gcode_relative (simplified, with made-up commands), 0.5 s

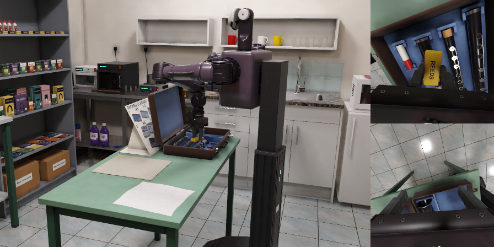R 439 -443 212, 0 0 -100, -100 0 0, 110. L 310 -12 85, 0 1 -100, 98 -19 0, 33. Base. Camera -649 1787 650, 49 -84 -23, -86 -50 2

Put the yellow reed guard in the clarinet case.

T2 G91 G1 X-39.1 Y-94.1 Z-14.4 A-0.5 B-0.1 C18.9 S29.7
